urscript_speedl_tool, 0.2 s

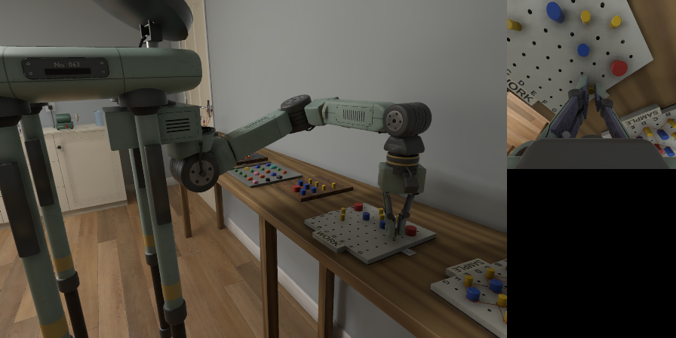R 312 335 633, 0 100 0, 98 0 -19, 9. Base. Camera 383, -1 28 96, 100 4 0

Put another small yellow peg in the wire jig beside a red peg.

speedl(in_tool([-0.001, 0.000, 0.034, 0.00, 0.00, 0.00]), a=5)
rq_move(254)
set_base([0.000, 0.000, 0.00])
